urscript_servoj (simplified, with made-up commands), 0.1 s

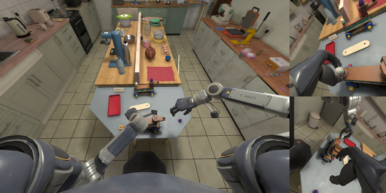R joints 68 94 -120 102 -48 47 96, 368 -219 232, 0 1 -100, -1 100 1, 57, tips 15 11 125, 24 82 125, 7 83 125, -10 40 66, -22 39 59. L joints 62 2 -110 108 -34 -95 68, 369 62 160, 1 0 -100, -89 -46 0, 24, tips 16 -26 125, 24 -64 125, 7 -66 126, -10 -43 56, -22 -42 51. Torso joints 758. Base. Head 0 54. Camera 105 -3 789, 58 0 -81, 0 -100 0
right: servoj([1.1846, 1.6398, -2.0911, 1.7802, -0.8409, 0.8120, 1.6730])
right: rq_move(104)
right: set_thumb([0.015, 0.011, 0.125])
right: set_index([0.024, 0.082, 0.125])
right: set_middle([0.007, 0.083, 0.125])
right: set_ring([-0.010, 0.040, 0.066])
right: set_little([-0.022, 0.039, 0.059])
left: servoj([1.0902, 0.0403, -1.9174, 1.8872, -0.5872, -1.6570, 1.1907])
left: rq_move(190)
left: set_thumb([0.016, -0.026, 0.125])
left: set_index([0.024, -0.064, 0.125])
left: set_middle([0.007, -0.066, 0.126])
left: set_ring([-0.010, -0.043, 0.056])
left: set_little([-0.022, -0.042, 0.051])
set_torso([0.758])
set_base([0.000, 0.000, 0.0000])
set_head([-0.0011, 0.9507])

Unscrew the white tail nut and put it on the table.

right: rq_move(103)
right: set_index([0.024, 0.083, 0.125])
right: set_middle([0.007, 0.082, 0.125])
right: set_ring([-0.010, 0.040, 0.065])
left: servoj([1.1828, 0.2494, -2.0758, 1.9654, -0.3632, -1.5446, 1.0888])
left: rq_move(165)
left: set_thumb([0.015, -0.022, 0.124])
left: set_index([0.024, -0.071, 0.125])
left: set_middle([0.007, -0.071, 0.126])
left: set_ring([-0.010, -0.042, 0.059])
left: set_little([-0.022, -0.041, 0.054])
set_base([0.000, 0.000, -0.0002])
set_head([-0.0023, 0.9493])
